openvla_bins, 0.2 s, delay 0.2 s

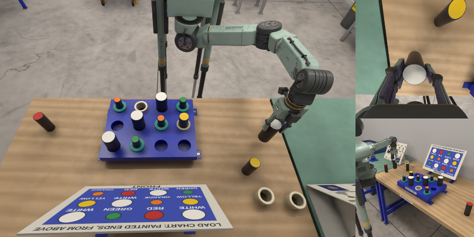R 369 31 741, -3 54 84, -100 2 -5, 48. Base. Camera 770, 3 -54 -84

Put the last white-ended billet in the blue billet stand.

92 129 120 128 125 125 83 128 128 128
